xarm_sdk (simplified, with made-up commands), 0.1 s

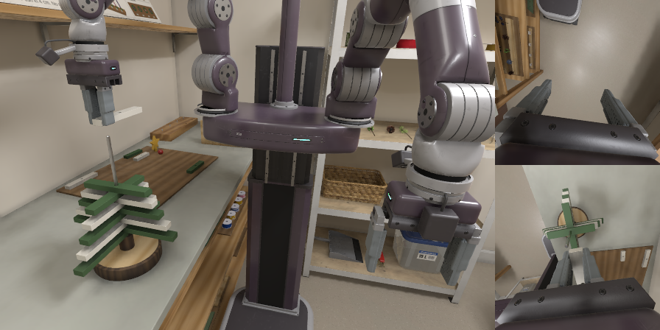R 330 -364 370, 1 0 -100, -4 -100 0, 23. L 499 246 239, 0 0 -100, 0 100 0, 94. Base. Camera 867 81 531, -90 -19 -39, -22 98 2
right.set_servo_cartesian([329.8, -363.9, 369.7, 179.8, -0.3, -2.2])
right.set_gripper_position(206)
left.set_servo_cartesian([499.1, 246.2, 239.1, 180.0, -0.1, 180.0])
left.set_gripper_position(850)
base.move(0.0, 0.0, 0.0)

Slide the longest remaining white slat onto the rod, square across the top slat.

right.set_servo_cartesian([337.7, -362.3, 368.9, 179.7, -0.3, -2.2])
right.set_gripper_position(0)
left.set_servo_cartesian([499.0, 246.3, 239.1, 179.9, -0.1, 180.0])
base.move(0.2, -0.1, 0.0)
